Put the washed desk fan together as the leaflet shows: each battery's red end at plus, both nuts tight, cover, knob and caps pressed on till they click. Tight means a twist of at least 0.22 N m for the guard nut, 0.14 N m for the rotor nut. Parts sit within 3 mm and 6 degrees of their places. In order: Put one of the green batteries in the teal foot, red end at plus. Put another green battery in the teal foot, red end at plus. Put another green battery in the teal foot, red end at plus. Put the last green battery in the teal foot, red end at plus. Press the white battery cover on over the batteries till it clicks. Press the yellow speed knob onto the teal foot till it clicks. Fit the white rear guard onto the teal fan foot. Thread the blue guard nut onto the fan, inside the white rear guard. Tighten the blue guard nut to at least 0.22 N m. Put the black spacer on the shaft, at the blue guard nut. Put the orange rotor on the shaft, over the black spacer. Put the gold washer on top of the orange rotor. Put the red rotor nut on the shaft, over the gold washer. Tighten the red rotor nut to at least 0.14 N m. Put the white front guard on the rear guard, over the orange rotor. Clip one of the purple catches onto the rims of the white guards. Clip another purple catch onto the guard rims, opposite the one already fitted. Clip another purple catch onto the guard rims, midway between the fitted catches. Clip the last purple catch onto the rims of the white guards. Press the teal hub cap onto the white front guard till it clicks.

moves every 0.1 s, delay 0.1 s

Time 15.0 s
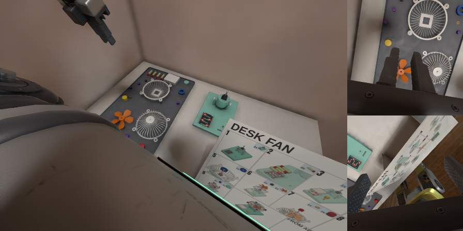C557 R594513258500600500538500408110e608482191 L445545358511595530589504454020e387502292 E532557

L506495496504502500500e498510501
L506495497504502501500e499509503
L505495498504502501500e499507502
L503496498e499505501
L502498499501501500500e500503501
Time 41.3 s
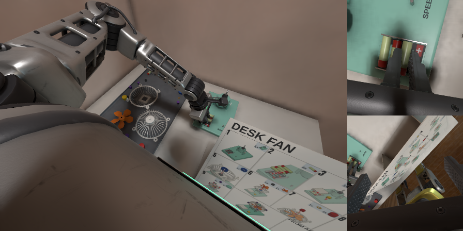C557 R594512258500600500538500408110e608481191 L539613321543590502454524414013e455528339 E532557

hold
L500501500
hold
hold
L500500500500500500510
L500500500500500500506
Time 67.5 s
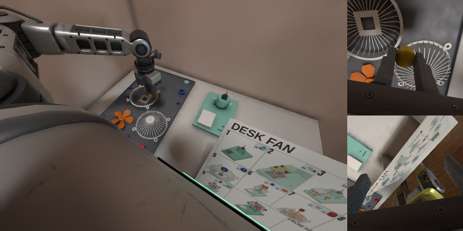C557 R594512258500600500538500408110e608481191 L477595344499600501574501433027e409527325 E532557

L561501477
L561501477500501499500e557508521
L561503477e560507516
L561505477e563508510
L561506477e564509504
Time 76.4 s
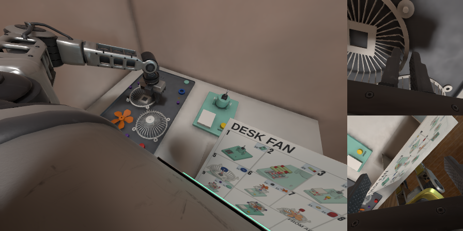C557 R594512258500600500538500408110e608481191 L475616353500600500591500459016e413534327 E532557

hold
hold
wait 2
L501494500500501499500
L503487499500502499500
L511480497500507500500
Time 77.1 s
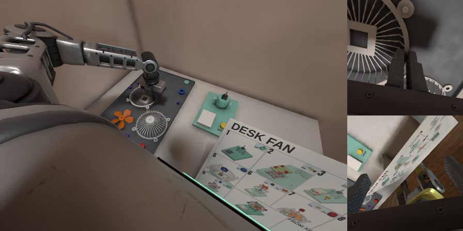C557 R594512258500600500538500408110e608481191 L475614353500600500591500458006e413533327 E532557

L522476493501513501500
L534475490501520501500
L541477487500526501500e529497516
L545478486500528501500e534496517
L546478486501528501500e537495516
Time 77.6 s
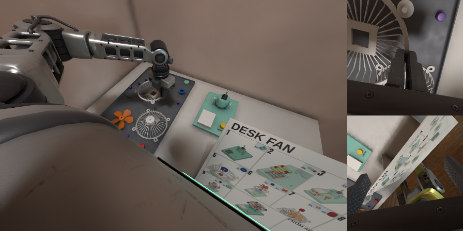C557 R594512258500600500538500408110e608481191 L488603348499600501575501434006e421532331 E532557

L546478486501528501500e539495514
L546478486501528501500e541494512
L546478486501528500500e543493509
L546478486501529500500e543491507
L546478486502529500500
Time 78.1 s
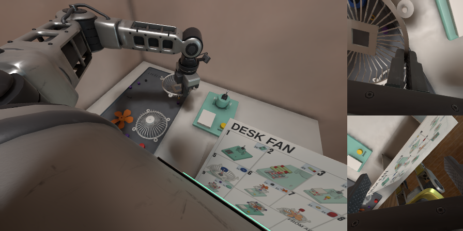C557 R594513258500600500538500408110e608482191 L513591341499600503531503405006e442529338 E532557

L546479486502528500500
L547477486501528500500
L546479485501528500500
L543482487501526499500
L538488488501523499500
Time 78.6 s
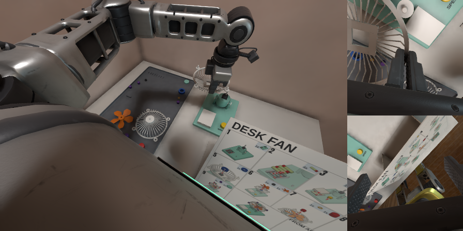C557 R594511258500600500538500408110e608481192 L538578333500600505478505403006e467523338 E532557

L527500492501517499500
L516514495501510499500e514502496
L507524498e505507498
L502525500500501500500e501511499
L500521500
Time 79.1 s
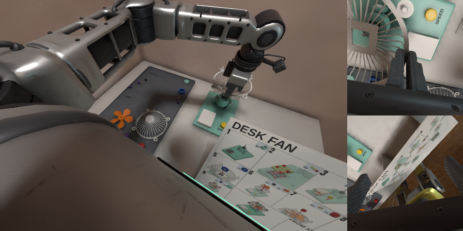C557 R594511258500600500538500408110e608481192 L551581329503600506453507412006e478523335 E532557

L500515500
L500509500
L500505500
hold
hold
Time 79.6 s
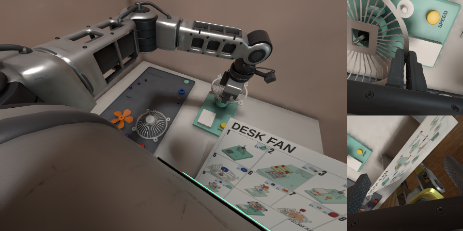C557 R594512258500600500538500408110e608481191 L551589329503600506453506412006e479528335 E532557

hold
L500503500
L500507500500501500500
L500512500
L500513500
L500511500
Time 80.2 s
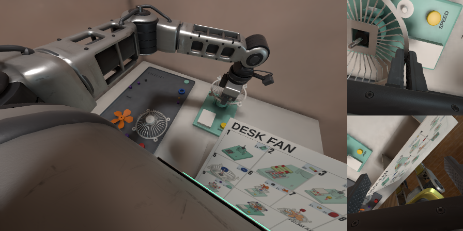C557 R594512258500600500538500408110e608481191 L551593329503600505452506412006e479530335 E532557

L500506500
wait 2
L500500500
hold
L500500500500500500510
L500500500500500500508
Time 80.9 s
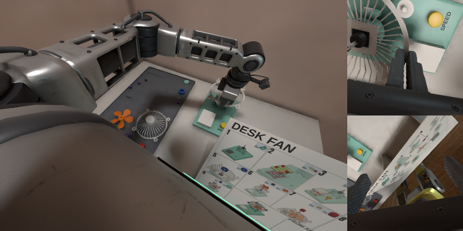C557 R594512258500600500538500408110e608481191 L551595329503600505452506412006e479531334 E532557

hold
hold
L500499500
L500493500
L499486500
L496477504500498500500
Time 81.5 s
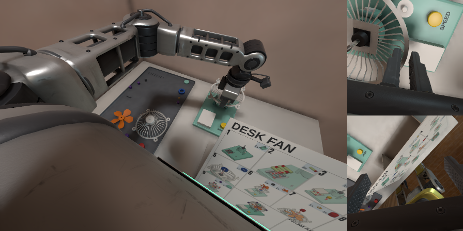C557 R594512258500600500538500408110e608481191 L551593329503600505452506412014e479531335 E532557

L491472510500495500537
L481477522499488500500
L469487534498482501500
L461496544498477501500e464495508
L458502547498475500500e462498506
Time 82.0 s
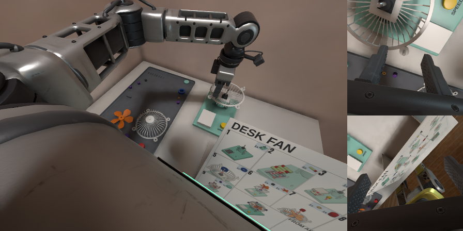C557 R594512258500600500538500408110e608481191 L541583340501600504471504404051e470526338 E532557

L459511545498476500500e467504504
L462522541499478501500e471509501
L466535538499481500500e479515500
L470543534499483500500e484517498
L472548530499484500500
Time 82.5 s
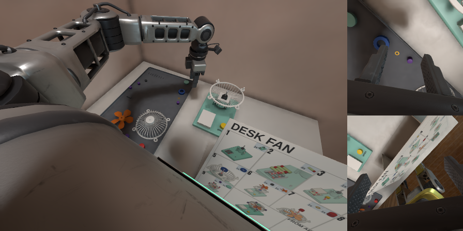C557 R594512258500600500538500408110e608481191 L520595363500600501512501401051e454529339 E532557

L476544527500486500500
L483533520500490500500
L490520511500494500500
L496509504
L499503501
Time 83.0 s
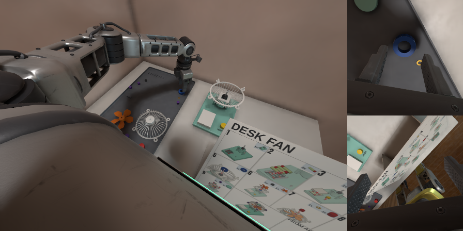C557 R594512258500600500538500408110e608481191 L511612374500600500531500405051e451538338 E532557

hold
hold
L500506500
L500512500
L500516500500499500500
L501517500
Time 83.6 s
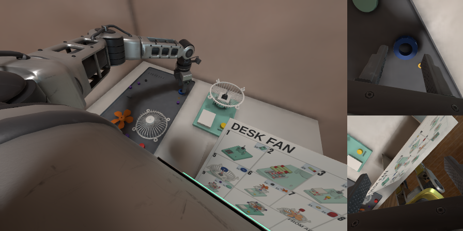C557 R594512258500600500538500408110e608481191 L511615374500600500531500405051e452540337 E532557

L500514500
L500510500
hold
hold
L500500500
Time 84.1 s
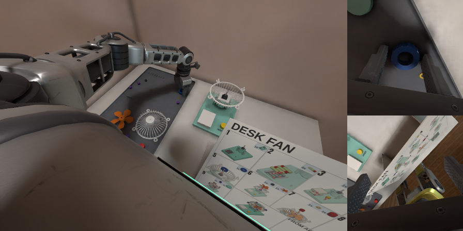C557 R594512258500600500538500408110e608481191 L511621374500600500532500405051e454543337 E532557

L500500500500500500460
L500500500500500500460
L500500500500500500461
hold
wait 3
L501493499500499500500
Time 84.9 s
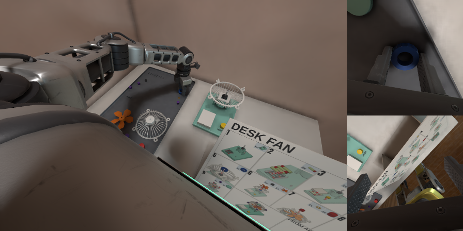C557 R594512258500600500538500408110e608481191 L511621374500600500532500405038e454543337 E532557

L503484498500496500500
L509470495500489500500e498484504
L516458491500481500500e502479505
L522449488500474500500e505478504
L527445484499468500500e511478503
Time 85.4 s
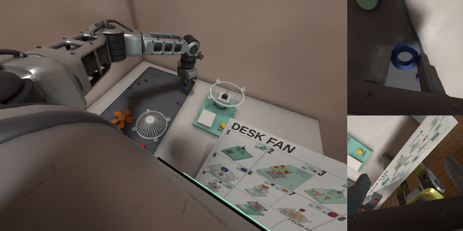C557 R594512258500600500538500408110e608481191 L516607371500600501551501414038e453537338 E532557

L528445483499466500500e515478502
L530447483500465500500e520478501
L531458482500462500500e523483499
L534470480500459500500e528488497
L537484479500455500500e534492495
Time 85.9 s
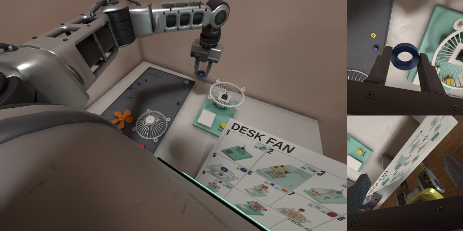C557 R594512258500600500538500408110e608481191 L532580362500600501593501464038e462526339 E532557

L539494478500452500500e536495492
L540501477500451500500
L540505477500452499500
L535515479500457499500
L529523483500464499500
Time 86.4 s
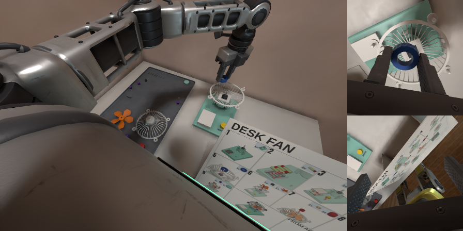C557 R594512258500600500538500408110e608481192 L555580349499600500583501555038e485526333 E532557

L519529490500477500500
L510530495500488500500
L503524498
L500516500
L500509500
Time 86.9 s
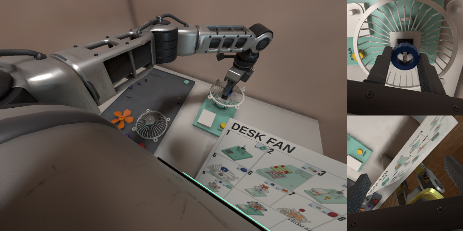C557 R594512258500600500538500408110e608481191 L560593345499600499569501573038e491533329 E532557

L500505500
L500502500
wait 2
L500500500
L500501500
L501503500
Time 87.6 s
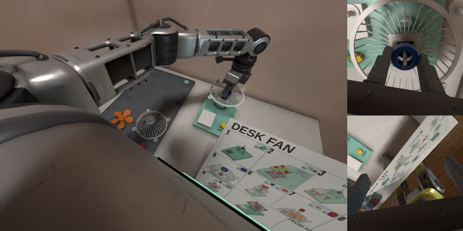C557 R594512258500600500538500408110e608481191 L560595346499600499569501573038e491533329 E532557

L501505499501500500500
L501507499
L500508500
L500506501
L500504500
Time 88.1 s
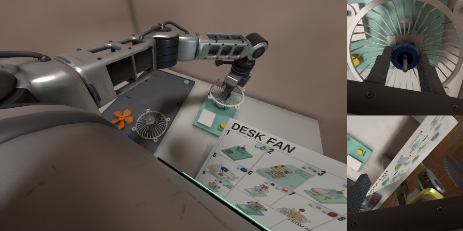C557 R594512258500600500538500408110e608481191 L560598345499600500569500573038e491535328 E532557

L500502500
hold
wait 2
L500501500
Le500496501
hold
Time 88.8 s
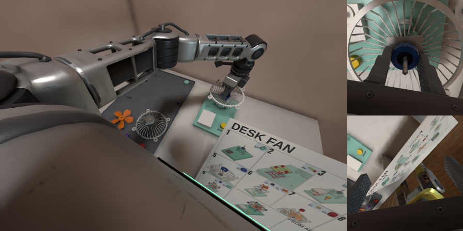C557 R594512258500600500538500408110e608481191 L560599345499600500569500573038e491535328 E532557

hold
hold
L500501500500523499500
L500501500500546499500
L500501500500556500500
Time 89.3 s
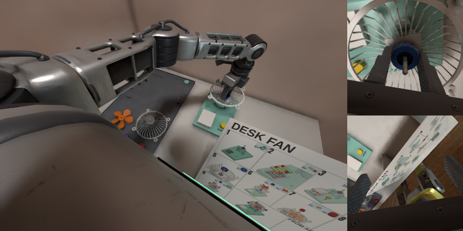C557 R594512258500600500538500408110e608481192 L560598345500600500583500555038e491534328 E532557

L500501500500557500500
L500501500500557500500e499498500
L500501500500557500500
L500501500500557500500
L500501500500556500500e500497501
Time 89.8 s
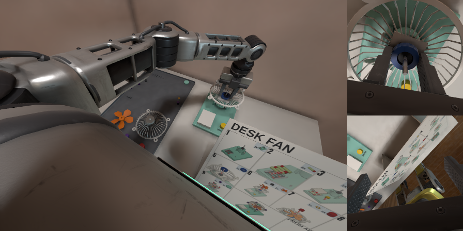C557 R594513258500600500538500408110e608481191 L560599345500600500584500445038e491535328 E532557

L500501499500556500500
L500501499500557500500
L500501499500557500500
L500501499500557500500
L499501499500557500500e501496501
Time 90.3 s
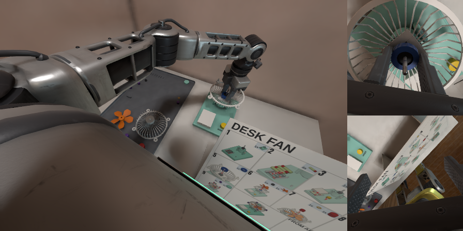C557 R594512258500600500538500408110e608481191 L560599345500600500505500400038e491534328 E532557

L499501499500557500500
L499501499500557501500
L499501499500557501500
L499501499500557500500
L499501500500556500500
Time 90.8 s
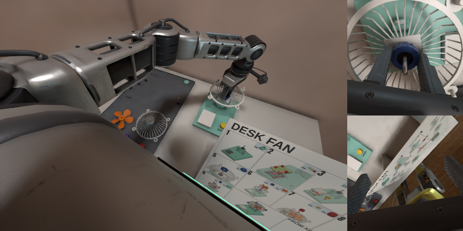C557 R594512258500600500538500408110e608481191 L560599345500600500415500447038e491533328 E532557

L499500500500556501500e501498499
L499500500500557500500
L499500500500557500500
L499500500500557501500e502496500
L499500500500557500500
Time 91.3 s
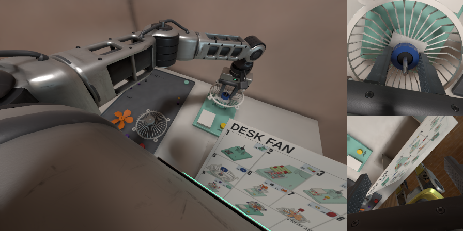C557 R594513258500600500538500408110e608481191 L560599345500600500412500548038e491534328 E532557

L499500500500553500500
L499500500501533500500
L499500500501512500500
hold
L499500500500500501500
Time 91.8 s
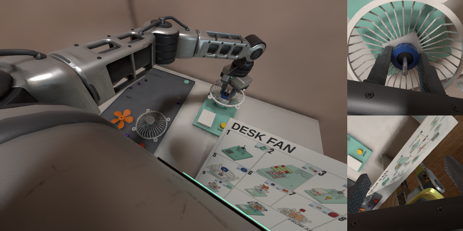C557 R594512258500600500538500408110e608481191 L560599345501600500456500590038e491532329 E532557

hold
hold
L499500500500499501513
hold
hold
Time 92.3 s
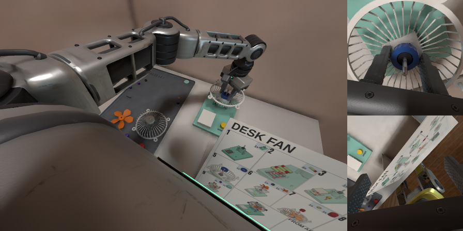C557 R594512258500600500538500408110e608481191 L560599345500600500456500590051e491532329 E532557

hold
L501500500500496500500
L501500500500477500500
L500500500500455500500
L500500500500445500500e499498500
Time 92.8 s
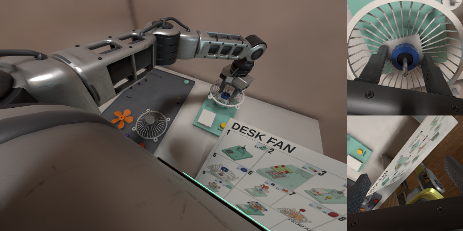C557 R594512258500600500538500408110e608481191 L560599345500600500436500577051e491533328 E532557

L499500500500444500500
L500499500501444500500
L500500500500443500500
L500500500500443500500e500500500
L500501501500443500500
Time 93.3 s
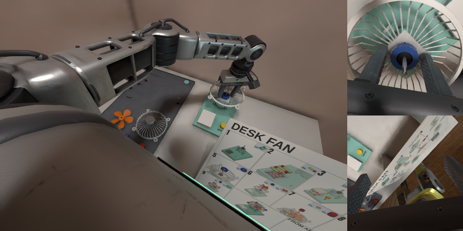C557 R594512258500600500538500408110e608481191 L560599345500600500404500472051e491533328 E532557

L500500500500443500500
L500500499500443500500e500501500
L500500500500444500500
L500500500500444500500e500499500
L500500500500443500500
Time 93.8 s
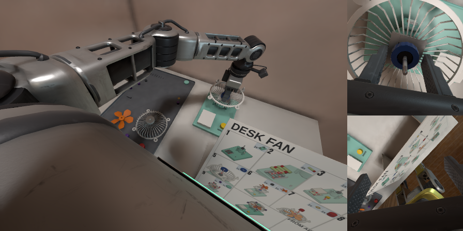C557 R594513258500600500538500408110e608481191 L560599345500600500467500406051e491534328 E532557

L500499500500443500500
L500500500500444500500e500500500
L500501500500444500500
L500500500500443499500
L500500500500443499500e499499501
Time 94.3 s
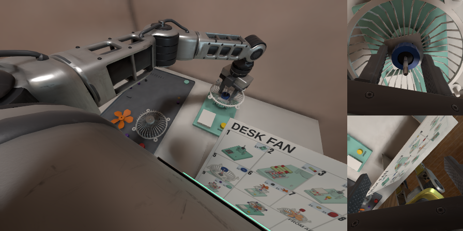C557 R594512258500600500538500408110e608481191 L560599345500600500573500432051e490534329 E532557

L500500501500443500500
L500500500500443500500
L500500499499444500500
L500500500500444500500
L500500500500443500500e500498500
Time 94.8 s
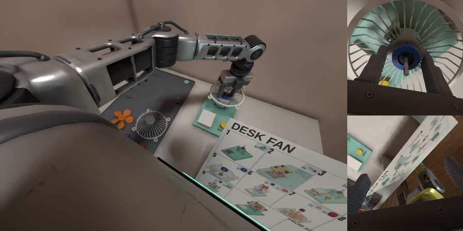C557 R594512258500600500538500408110e608481191 L560599345500600500598500520051e491535328 E532557

L500500500500443500500
L500499500500443500500
L500500500500447500500
L500501500500467500500
L500501500500488500460
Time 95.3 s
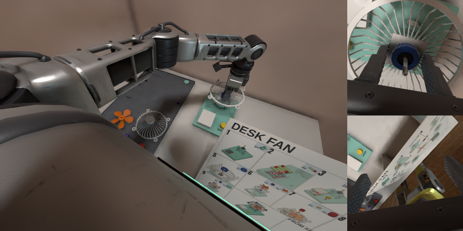C557 R594512258500600500538500408110e608481191 L560599345500600500533500594051e491535328 E532557

L500500500500499500460
L500500500500501500462
hold
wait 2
L500500500500523500500
L500500500500547500500e499497500
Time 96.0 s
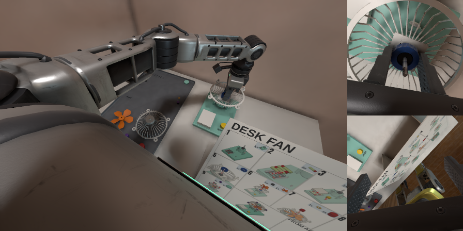C557 R594512258500600500538500408110e608481191 L560599345500600500532500595038e491536328 E532557

L500500500500556500500
L500500500500556500500
L500500499500557500500
L500500499500557500500e498497501
L499500499500557500500
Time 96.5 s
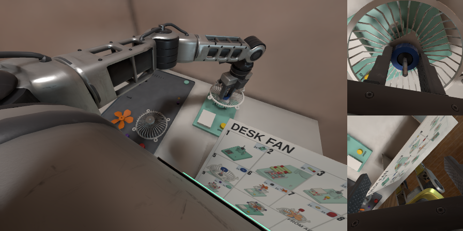C557 R594513258500600500538500408110e608482191 L560600345500600500599500516038e491535328 E532557

L499500499500557500500
L499500499500557500500
L499500499500557500500e500498501
L499500499500556501500
L499500499500556501500
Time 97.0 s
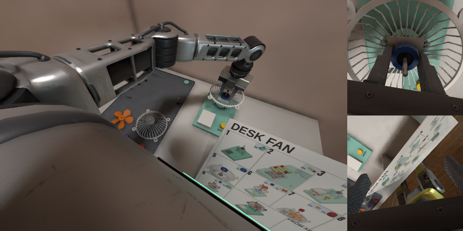C557 R594513258500600500538500408110e608481191 L560600345501600501570500429038e490535328 E532557

L499500499500557501500e500498500
L499500500500557501500
L498500500500557501500
L498500500500557501500
L499500500500557501500e501497499
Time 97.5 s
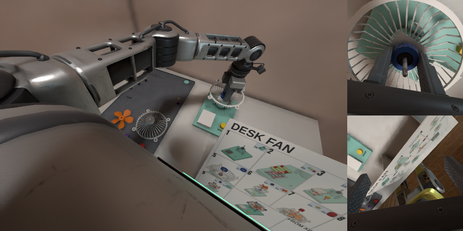C557 R594513258500600500538500408110e608481191 L560600345501600500473500404038e491534328 E532557

L499500500500556501500
L499500500500556500500
L499500500500557500500
L499500500501557500500e500497501
L499500501501557500500
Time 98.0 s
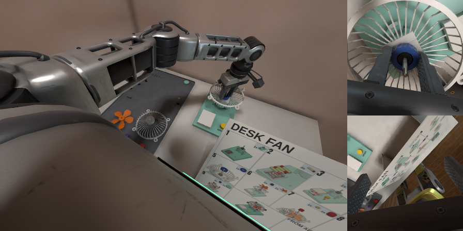C557 R594513258500600500538500408110e608482191 L560600345500600499401500487038e491534328 E532557

L499500501500557500500
L499500501500556500500
L499500501501556500500e501498501
L499500500500553500500
L500500500500534500500
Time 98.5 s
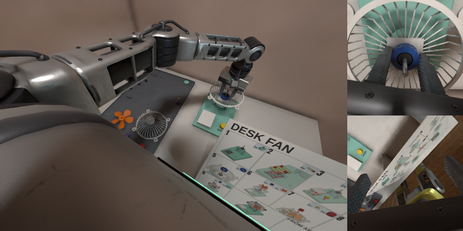C557 R594513258500600500538500408110e608482191 L560600345500600500439500579038e491534328 E532557

hold
hold
hold
L500499500500500500513
hold
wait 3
